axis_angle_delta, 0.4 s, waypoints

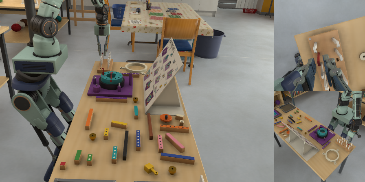R 291 320 92, 0 -1 -100, 100 0 0, 20. Base. Camera 488 -1375 686, 2 89 -46, 100 0 4

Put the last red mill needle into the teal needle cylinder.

position: 0.0 -0.2 -0.4; rotation: 0.90 -0.13 -0.42 0.4
base: 0.0 0.0 0.0
